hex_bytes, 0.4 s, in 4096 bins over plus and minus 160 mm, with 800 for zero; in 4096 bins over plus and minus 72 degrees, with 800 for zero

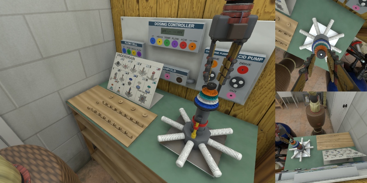R 252 210 392, 0 100 -1, 99 0 -16, 34. Base. Camera 571, -2 56 83, 100 3 0

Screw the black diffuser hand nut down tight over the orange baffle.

800800800800800800DCE800800800
